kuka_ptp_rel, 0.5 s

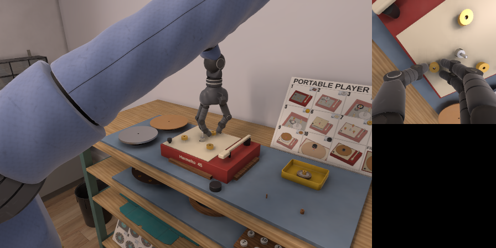R joints 123 23 -127 98 -63 27 16, 804 -125 89, -1 0 -100, -82 57 1, 25, tips 0 -24 177, 15 23 178, -15 24 178. Torso joints 568. Base. Camera 29 -657 506, 69 61 -39, 65 -76 -3

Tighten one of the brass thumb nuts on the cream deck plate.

PTP_REL {A1 4.14, A2 -3.30, A3 -7.48, A4 0.92, A5 8.21, A6 3.09, A7 -51.45}
GRIP(25.7)
